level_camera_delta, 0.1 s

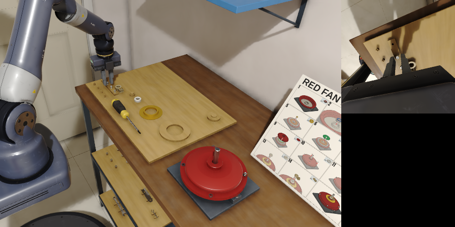R -240 678 1067, -1 100 0, 86 1 51, 18. Base. Camera 715, 2 62 79, 100 -3 0

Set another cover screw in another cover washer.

R500500500500500500484 B500500500
